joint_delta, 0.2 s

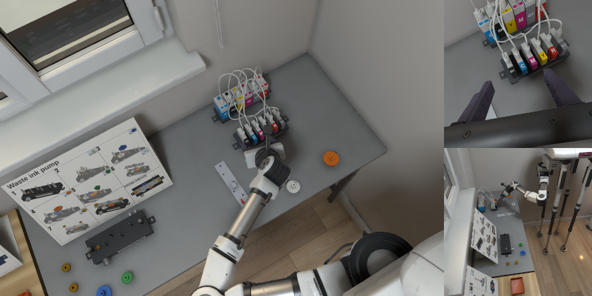R joints -78 82 98 139 -45 -63 -54, 696 1 153, 66 -18 -73, -27 -96 0, 76. Torso joints 652. Base. Camera 309 246 1245, 37 -12 -92, -49 -87 -8

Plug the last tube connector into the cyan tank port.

R531478517519552442432533 B500500500
